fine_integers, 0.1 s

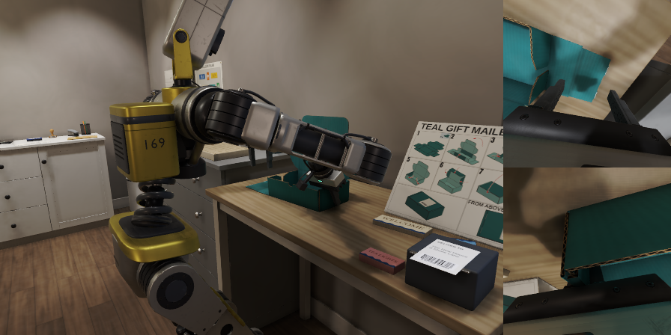R 503 -57 18, 48 6 -88, -11 99 1, 9. L 446 280 93, 4 -5 -100, -20 98 -5, 80. Base. Camera -278 -804 386, 52 83 -23, 84 -54 -4
50278,-5713,1835,-1431,26368,456,880,44602,28008,9264,-3198,30941,-790,8045,0,0,0

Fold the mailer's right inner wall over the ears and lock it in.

50264,-5813,748,-1436,26120,450,436,45127,28581,6414,-1863,31172,-801,8045,-6,-3,0
